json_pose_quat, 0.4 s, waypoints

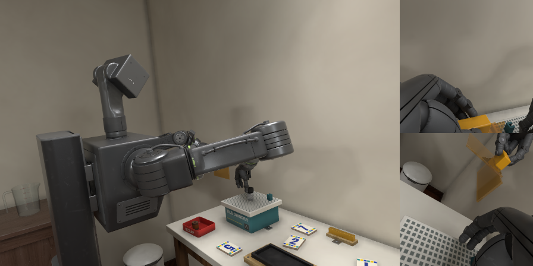R 530 18 937, 0 0 -100, 30 95 0, 50, tips 16 2 104, 20 64 105, 5 65 105, -8 34 55, -18 33 50. L 539 179 1024, 1 -74 -67, -100 0 0, 11, tips 13 -27 104, 20 -51 105, 5 -51 106, -9 -36 47, -18 -35 43. Base. Camera -194 -845 1321, 53 84 -13, 83 -54 -10
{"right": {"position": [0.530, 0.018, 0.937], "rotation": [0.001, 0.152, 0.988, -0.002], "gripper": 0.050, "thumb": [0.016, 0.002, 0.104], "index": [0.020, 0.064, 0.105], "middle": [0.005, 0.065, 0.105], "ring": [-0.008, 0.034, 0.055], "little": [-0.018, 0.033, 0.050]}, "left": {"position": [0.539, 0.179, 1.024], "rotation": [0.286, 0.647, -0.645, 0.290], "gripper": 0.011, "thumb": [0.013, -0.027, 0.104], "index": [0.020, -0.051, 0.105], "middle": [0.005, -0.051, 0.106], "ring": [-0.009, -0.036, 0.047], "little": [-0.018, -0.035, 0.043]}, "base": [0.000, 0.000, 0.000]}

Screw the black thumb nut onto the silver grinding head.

{"right": {"position": [0.553, 0.018, 0.937], "rotation": [0.000, 0.054, 0.999, 0.001], "gripper": 0.034, "thumb": [0.015, 0.019, 0.104], "middle": [0.005, 0.064, 0.105], "little": [-0.018, 0.033, 0.049]}, "left": {"position": [0.539, 0.181, 1.023], "gripper": 0.000, "thumb": [0.015, -0.041, 0.099], "index": [0.018, -0.044, 0.103], "middle": [0.005, -0.045, 0.103]}, "base": [0.000, 0.000, 0.001]}
